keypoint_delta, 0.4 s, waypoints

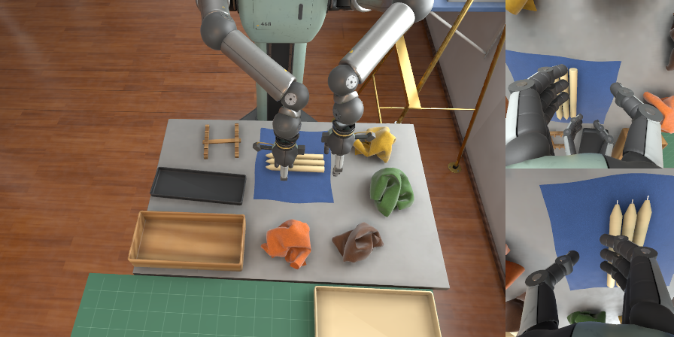R 63 1017 647, 0 100 1, 7 -1 100, 30, tips 0 -25 145, 23 23 147, 0 23 147, -23 23 147. L 220 967 645, 0 100 -1, -6 -1 -100, 62, tips 0 40 146, 23 -40 147, 0 -40 147, -23 -40 147. Base. Camera 1870, -3 84 54, 100 4 0

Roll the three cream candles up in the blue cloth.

R484500477500499504499499495t500500500i500499500m500499500r500500500 L475518471502499512502500485t500493500i500507500m500507500r500507500
